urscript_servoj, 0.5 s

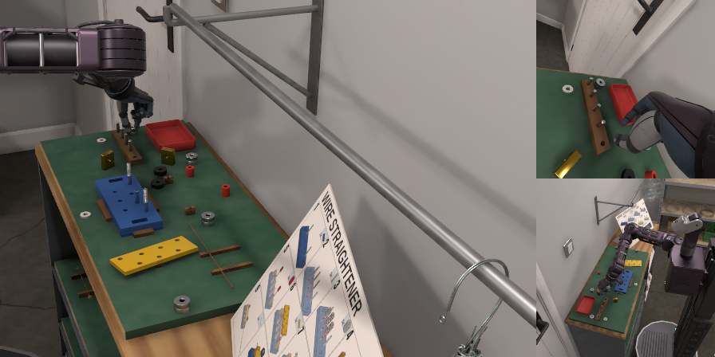R joints 91 25 -116 110 43 -48 74, 479 25 105, 0 0 -100, 83 56 -1, 7, tips 12 25 104, 13 54 105, 6 36 62, -8 34 55, -18 33 49. Torso joints 675. Base. Camera -47 -1505 841, 44 76 -47, 87 -48 3
servoj([1.5915, 0.4447, -2.0231, 1.9170, 0.7476, -0.8460, 1.2928])
rq_move(232)
set_thumb([0.012, 0.025, 0.104])
set_index([0.013, 0.054, 0.105])
set_middle([0.006, 0.036, 0.062])
set_ring([-0.008, 0.034, 0.055])
set_little([-0.018, 0.033, 0.049])
set_torso([0.675])
set_base([0.000, 0.000, 0.0000])

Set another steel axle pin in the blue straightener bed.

servoj([1.5446, 0.3852, -2.0197, 1.8356, 0.7247, -0.8163, 1.2731])
set_thumb([0.013, 0.026, 0.104])
set_index([0.012, 0.054, 0.105])
set_little([-0.017, 0.033, 0.050])
set_base([0.000, 0.000, 0.0001])
